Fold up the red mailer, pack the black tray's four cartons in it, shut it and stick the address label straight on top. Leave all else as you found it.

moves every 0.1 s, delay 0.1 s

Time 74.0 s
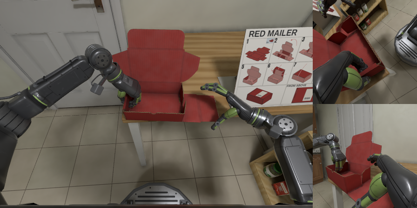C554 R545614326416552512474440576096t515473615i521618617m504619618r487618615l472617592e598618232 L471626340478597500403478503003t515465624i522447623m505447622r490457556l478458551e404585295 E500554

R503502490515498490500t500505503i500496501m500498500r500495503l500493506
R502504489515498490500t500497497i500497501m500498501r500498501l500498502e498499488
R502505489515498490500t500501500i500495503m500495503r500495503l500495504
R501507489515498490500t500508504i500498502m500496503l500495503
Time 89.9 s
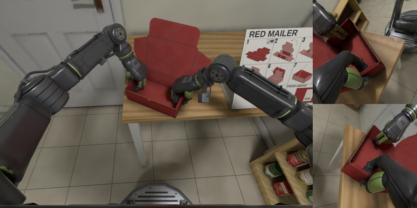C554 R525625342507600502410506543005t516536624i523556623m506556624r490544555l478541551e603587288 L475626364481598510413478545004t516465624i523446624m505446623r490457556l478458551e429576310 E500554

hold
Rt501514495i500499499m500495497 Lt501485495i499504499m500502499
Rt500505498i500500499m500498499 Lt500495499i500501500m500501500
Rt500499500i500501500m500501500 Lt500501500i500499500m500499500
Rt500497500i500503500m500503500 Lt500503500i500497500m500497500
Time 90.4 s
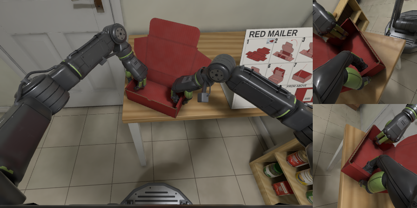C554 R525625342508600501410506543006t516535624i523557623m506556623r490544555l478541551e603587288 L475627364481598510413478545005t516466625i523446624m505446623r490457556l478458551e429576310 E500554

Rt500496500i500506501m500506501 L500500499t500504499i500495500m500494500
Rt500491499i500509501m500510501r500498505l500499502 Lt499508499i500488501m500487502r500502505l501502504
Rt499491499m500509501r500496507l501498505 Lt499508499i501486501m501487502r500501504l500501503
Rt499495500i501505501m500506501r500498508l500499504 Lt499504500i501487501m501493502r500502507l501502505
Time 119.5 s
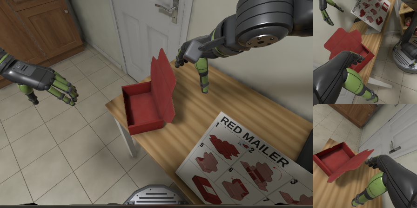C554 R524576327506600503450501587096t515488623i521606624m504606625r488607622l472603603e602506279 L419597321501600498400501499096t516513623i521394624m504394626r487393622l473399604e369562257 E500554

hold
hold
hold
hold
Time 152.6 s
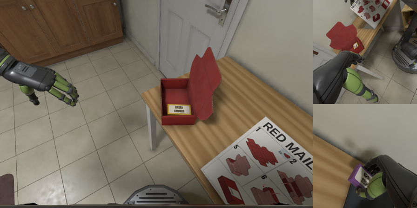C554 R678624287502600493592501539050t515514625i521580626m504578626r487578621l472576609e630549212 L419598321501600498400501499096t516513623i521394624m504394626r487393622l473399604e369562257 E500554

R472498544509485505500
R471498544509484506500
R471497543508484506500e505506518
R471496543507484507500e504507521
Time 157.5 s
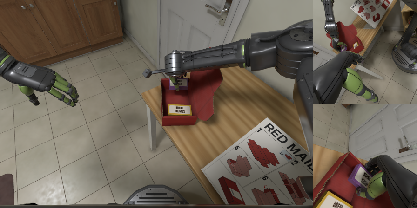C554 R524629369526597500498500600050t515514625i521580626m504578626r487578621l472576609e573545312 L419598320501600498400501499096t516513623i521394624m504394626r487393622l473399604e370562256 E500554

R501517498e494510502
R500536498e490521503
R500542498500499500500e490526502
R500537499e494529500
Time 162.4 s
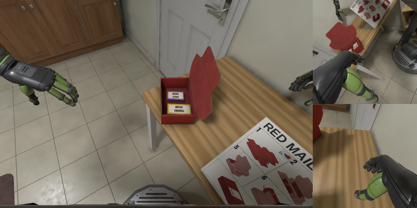C554 R632609334471594484503518598066t515506625i521588626m504587626r487588622l472590609e634551244 L419598321501600498400501499096t516513623i521394624m504394626r487393622l473399604e369562256 E500554

R538520469498509499500
R536518466498511497500
R534516463498512496500
R532514459498514496500e497506469
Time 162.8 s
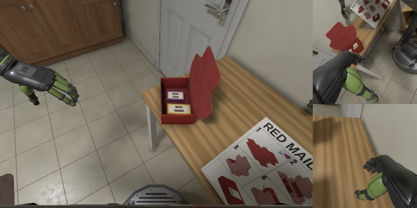C554 R649618321470594485517520596066t515506625i521588626m504587626r487588622l472590609e634553235 L419598321501600498400501499096t516513623i521394624m504394626r487393622l473399604e369562256 E500554

R530512456497515495500e497509468
R527509455497516495500e495505465
R525507454497516494500e493502465
R523505452496517493500e492500466
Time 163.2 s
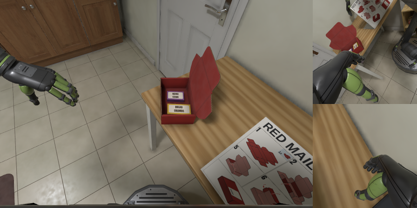C554 R663624303473596488539522589066t515506625i521588626m504587626r487588622l472590609e633556221 L419598321501600498400501499096t516513623i521394624m504394626r487393622l473399604e369562257 E500554

R521503451496517494500e491498468
R520503450496517494500e489497468
R518502450496517494500e488496470
R517501450496516494500
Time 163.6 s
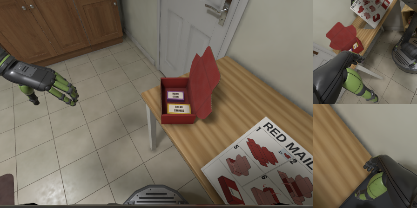C554 R673626281480597489563522575066t515506625i521588626m504587626r487588622l472590609e628555206 L419598321501600498400501499096t516513623i521394624m504394626r487393622l473399604e369562257 E500554

R517502450496515495500
R517502449496514495500
R517501449497513495500e487497478
R517502450498512495500e487499479
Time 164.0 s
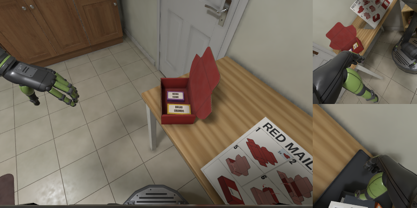C554 R681628259485598487580520556066t515506625i521588626m504587626r487588622l472590609e623553195 L419599321501600498400501499096t516513623i521394624m504394626r487393622l473399604e369562257 E500554

R517503450498511496500e488500482
R517503449498510496500e488502484 Le500500499
R516505450499509495500
R516508452499509495500
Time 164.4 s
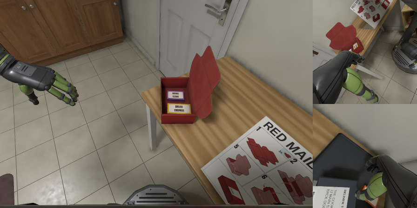C554 R689628237489599487590515541066t515506625i521588626m504587626r487588622l472590609e617552187 L419598321501600498400501499096t516513623i521394624m504394626r487393622l473399604e369562257 E500554

R515511456499508496500
R511516464500505497500
R507517476500503498500
R504509489
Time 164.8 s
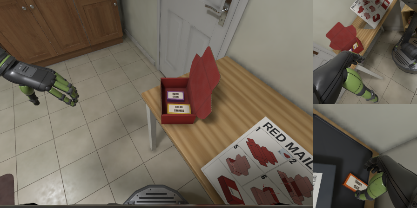C554 R696634217494599488595510531066t515506625i521588626m504587626r487588622l472590609e614556183 L419598321501600498400501499096t516513623i521394624m504394626r487393622l473399604e369563257 E500554

R501502498500501499500
R499499501
hold
R499503500
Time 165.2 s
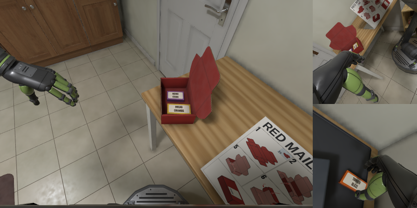C554 R697637214495599488595509529066t515506625i521588626m504587626r487588622l472590609e613558183 L419598321501600498400501499096t516513623i521394624m504394626r487393622l473399604e369563257 E500554

R499516498
R498527498
R498526498
R499520498t500504500i500496500m500495500r500495500l500496500
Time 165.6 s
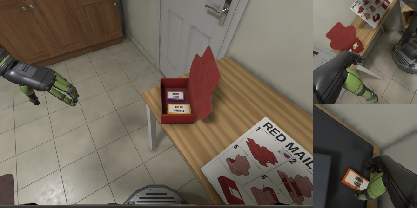C554 R697644213495599488595509529066t515506625i521588626m504587626r487588622l472590609e614562184 L419598321501600498400501499096t516513623i521394624m504394626r487393622l473399604e370563257 E500554

R499515499l500496500
R498510500t500504500i500496500m500495500r500495500l500498500
R499505500t500504500i500496500m500495500r500495500l500502499
Ri501495500m500494500r500495500l499503498
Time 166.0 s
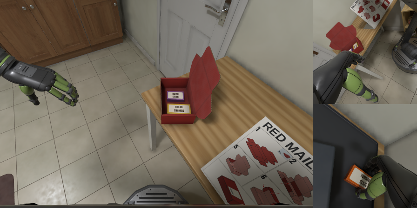C554 R697651213495599488595508529058t515510625i520584625m504582626r487583622l473583611e614566185 L419598321501600498400501499096t516513623i521394624m504394626r487393622l473399604e369563257 E500554

Rt500504500m500494500r500495500l499503498
Rt500504500m500494500r500495500l499508498
Rt500499500m500494500r500495500
Ri500495500m500494500r500495500
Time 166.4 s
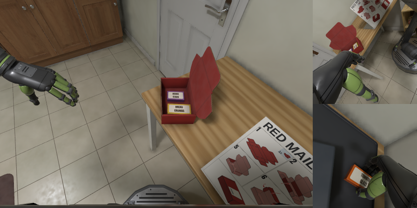C554 R697651213496599489595507529050t515514625i521583625m504575626r487577622l473584611e614566185 L419598321501600498400501499096t516513623i521394624m504394626r487393622l473399604e370563257 E500554

Rm500494500r500495500
Rt500504499i500498500m500499499r500498500
Rt500510499i500496500m500500499
Rt500514499i501494500m500499499r500501500
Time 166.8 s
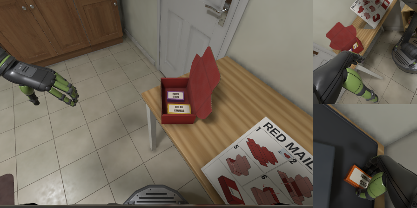C554 R697651213496599489595507529049t515512625i520582625m504570626r487571622l472590609e614566185 L419598321501600498400501499096t516513623i521394624m504394626r487393622l473399604e370563257 E500554

Rt500511499i501493500m500496499
R498498500i501492500m500493498r500498499
R498488501t499509499i500491500m500492498
R501474505t499509499m501491498
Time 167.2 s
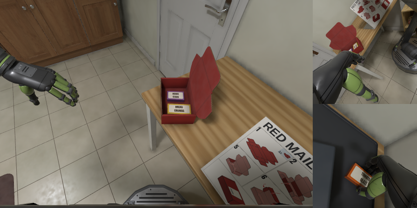C554 R697651213496599488595508529043t516517624i521578625m504573626r487572622l472590609e614566185 L419598321501600498400501499096t516513623i521394624m504394626r487393622l473399604e370563257 E500554

R503462509500499502500t498510499i500497500m501490498
R506457517501497504500
R510460529501493505500
R512468540502491506500
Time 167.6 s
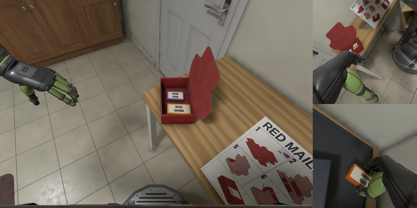C554 R698637217493599489594511531041t516517625i521574625m504571626r487571621l472590609e615558185 L419598321501600498400501499096t516513623i521394624m504394626r487393622l473399604e369563257 E500554

R511476547502489508500
R507482550502487508500
R503486552502486507500
R497488552503485507500
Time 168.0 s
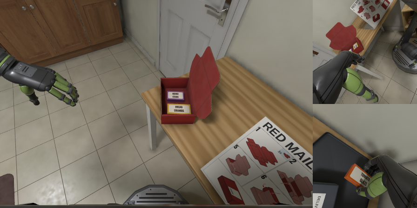C554 R702626236483598489586520547041t516517625i521573625m504571626r487571621l472590609e623557197 L419598321501600498400501499096t516513623i521394624m504394626r487393622l473399604e369563257 E500554

R491489552503484507500
R486490550502484505500
R481490549502484505500
R477490547503484505500
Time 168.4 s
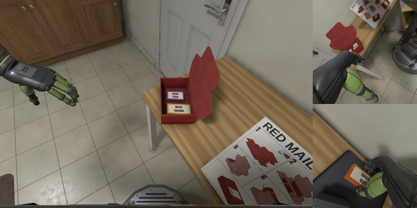C554 R699622258476596488570526566041t516517625i521573625m504571626r487571621l472590609e630557211 L419598321501600498400501499096t516513623i521394624m504394626r487393622l473399604e369563257 E500554

R473491544503484504500
R469491542503484504500
R466490541503484504500
R465489539502485503500t498512498
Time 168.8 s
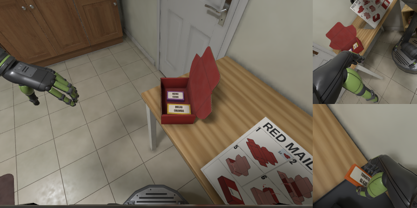C554 R687618278473595485550527582041t516517625i521573625m504571626r487571621l472590609e632557218 L419598321501600498400501499096t516513623i521394624m504394626r487393622l473399604e369563257 E500554

R463488537502486503500
R461488536502487503500e502502511
R460488534502487503500
R459487532503487502500
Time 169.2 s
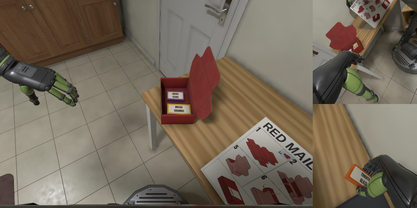C554 R671614295472594482529527592041t515517625i521574625m504571626r487571621l472590609e633556223 L419598321501600498400501499096t516513623i521394624m504394626r487393622l473399604e369563257 E500554

R458487530502488502500
R457486529501489503500
R456485528501490502500
R456484526502491502500
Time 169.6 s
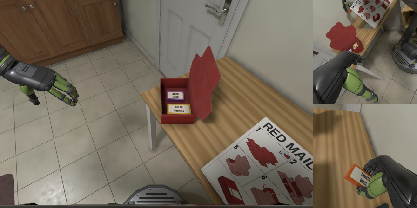C554 R653609309472594479511525596041t515517625i521574625m504571626r487571621l472590609e634555228 L419598321501600498400501499096t516513623i521394624m504394626r487393622l473399604e369563257 E500554

R455483524501492502500
R454483522501493501500
R454482521501493500500
R454480520501494500500
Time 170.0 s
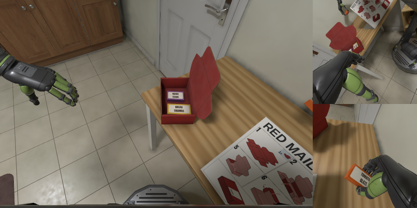C554 R634602320473594477498523597041t515517625i521574625m504571626r487571621l472590609e634553234 L419598321501600498400501499096t516513623i521394624m504394626r487393622l473399604e369563257 E500554

R453480518500495501500
R453480516500496500500
R453479514500497499500
R452478513500497499500
